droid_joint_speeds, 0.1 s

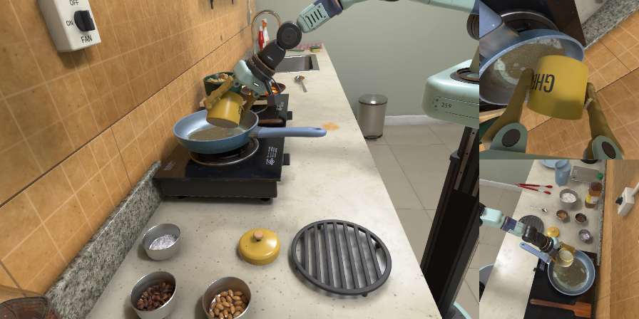R joints 44 59 62 1 14 55, 458 -379 1069, 51 -49 -71, 81 0 59, 83. Torso joints 859. Camera 796 213 1310, -46 -74 -49, -82 57 -10

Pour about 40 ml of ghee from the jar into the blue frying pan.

[0.00, 0.03, -0.08, -0.02, 0.06, 0.05, 0.30, 0.000]
